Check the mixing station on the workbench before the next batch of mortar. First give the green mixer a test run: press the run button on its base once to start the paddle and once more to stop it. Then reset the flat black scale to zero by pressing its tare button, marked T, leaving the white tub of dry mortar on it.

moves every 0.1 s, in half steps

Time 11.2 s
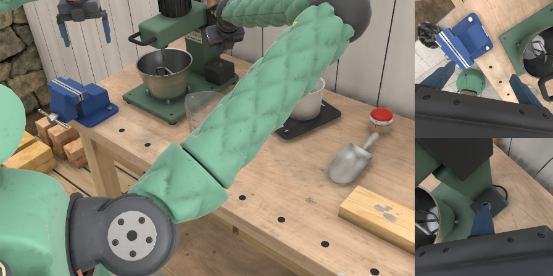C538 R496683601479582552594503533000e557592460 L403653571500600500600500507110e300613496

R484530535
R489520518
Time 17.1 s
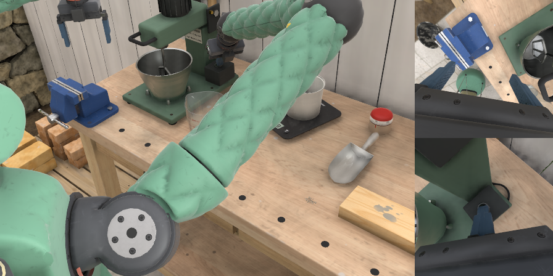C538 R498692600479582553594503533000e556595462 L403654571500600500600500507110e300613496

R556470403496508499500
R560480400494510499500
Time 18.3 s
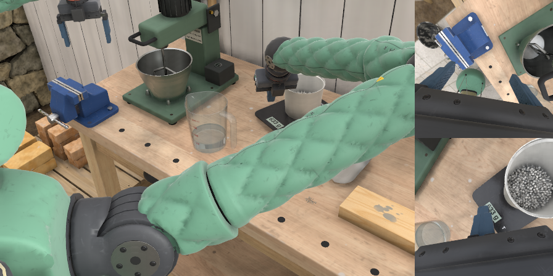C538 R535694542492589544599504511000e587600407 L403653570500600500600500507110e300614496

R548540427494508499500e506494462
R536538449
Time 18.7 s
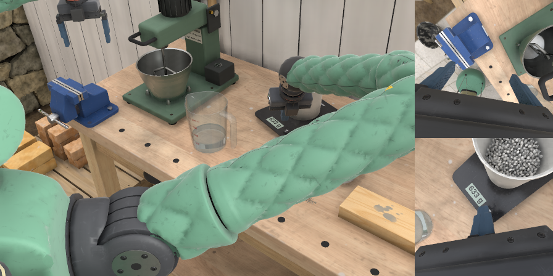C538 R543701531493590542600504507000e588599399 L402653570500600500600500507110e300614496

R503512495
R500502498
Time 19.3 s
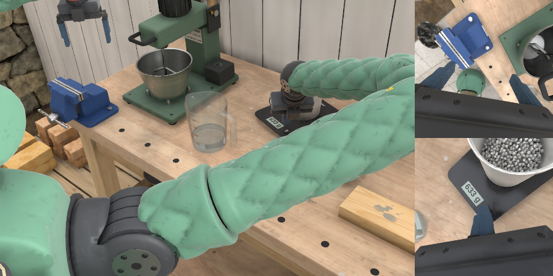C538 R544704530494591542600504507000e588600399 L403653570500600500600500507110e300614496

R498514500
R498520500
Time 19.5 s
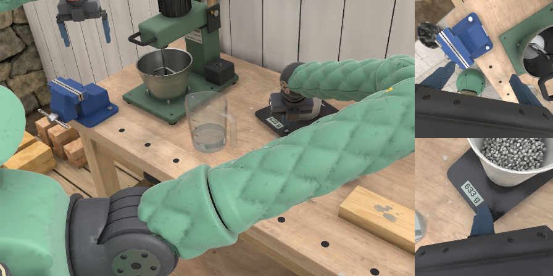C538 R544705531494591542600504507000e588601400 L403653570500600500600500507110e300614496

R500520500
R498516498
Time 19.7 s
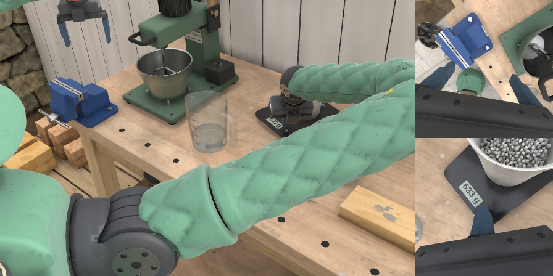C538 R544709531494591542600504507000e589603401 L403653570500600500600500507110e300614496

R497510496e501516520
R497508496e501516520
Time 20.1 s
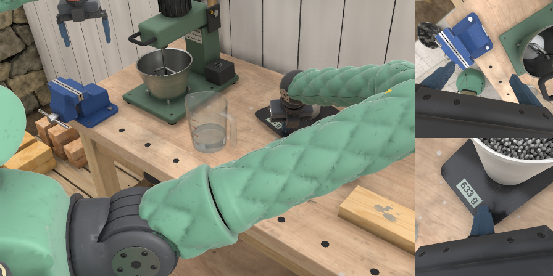C538 R544711531494591542600503507000e589604402 L403653570500600500600500507110e300614496

hold
hold
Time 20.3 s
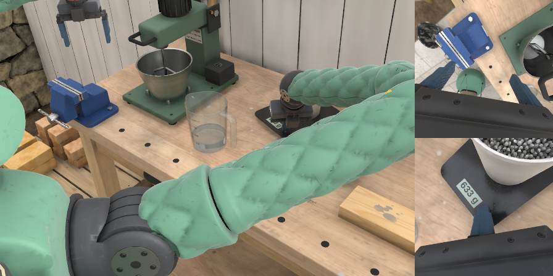C538 R544711531494590542600504507000e589604402 L403653570500600500600500507110e300614496

R499490494
R500476488500500500540
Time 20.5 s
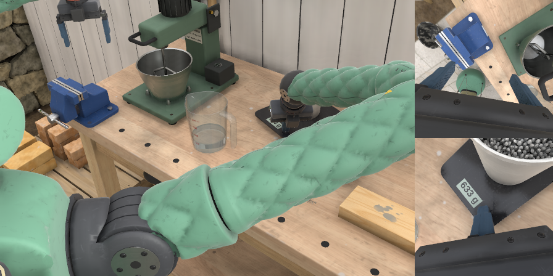C538 R544711531494590542600504507000e589604402 L403653570500600500600500507110e300614496

R500448478500500500540
R502422465500500498540
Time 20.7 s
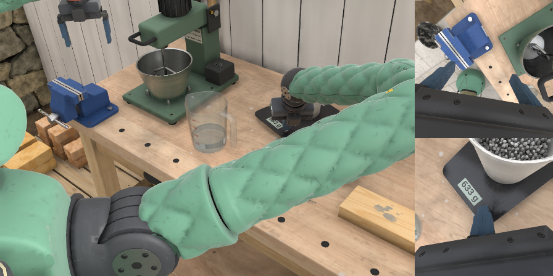C538 R544707529493590542600504507008e588601399 L403654571500600500600500507110e300614496

R504410453500500498540e484448456
R505414446500500500540e483450448
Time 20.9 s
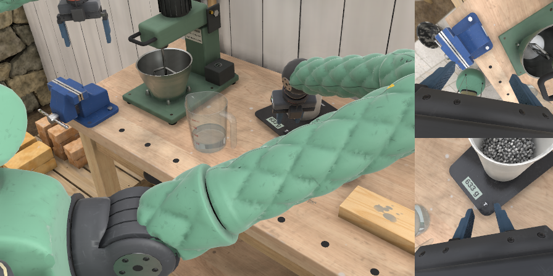C538 R545698525494591542600503507048e586593393 L403653570500600500600500507110e300614496

R505426446500500500540
R505442450500500500540
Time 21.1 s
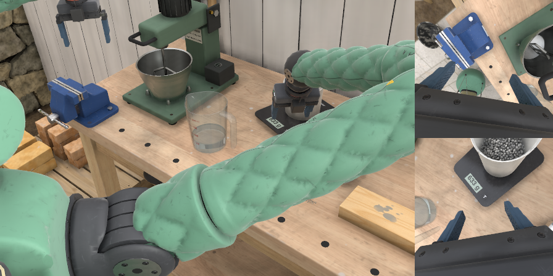C538 R545690519494590542600503507088e583587385 L402653570500600500600500507110e300614496

R506462462498500500522
R504474475
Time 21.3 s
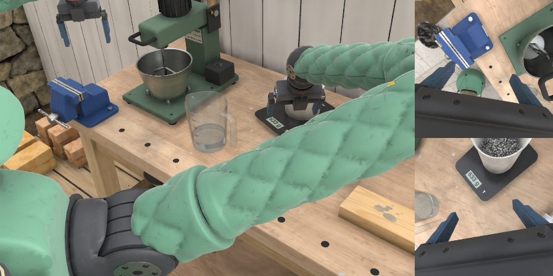C538 R546686515494590542600503507110e582585380 L403653570500600500600500507110e301614496

R500486488 L498498498
hold
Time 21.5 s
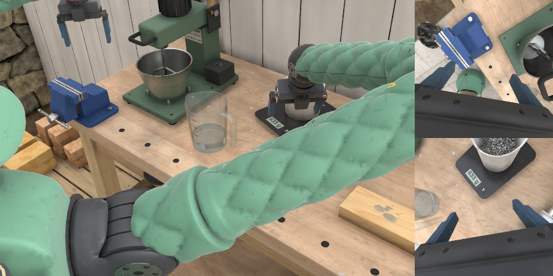C538 R546685514494591542600503507110e582584378 L403653570500600500600500507110e301614496

hold
R497496496
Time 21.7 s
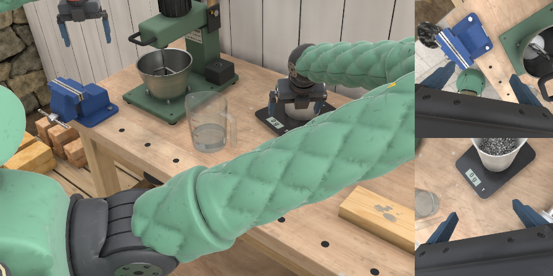C538 R546685514494591542600503507110e582584378 L403653570500600500600500507110e301614496

hold
hold
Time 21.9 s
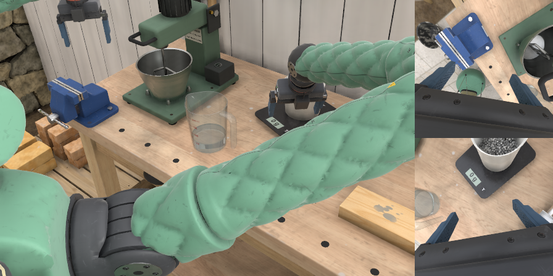C538 R546685514494591542600503507110e582584378 L403653570500600500600500507110e300614496

hold
hold
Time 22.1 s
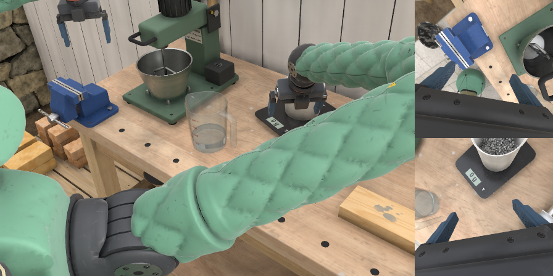C538 R546685514494591542600503507110e582584378 L403653570500600500600500507110e300614496

hold
hold
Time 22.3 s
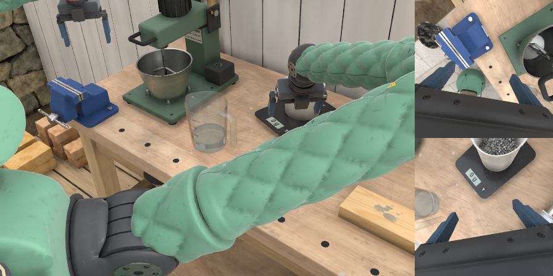C538 R546685514494591542600503507110e582584378 L403653570500600500600500507110e300614496

done
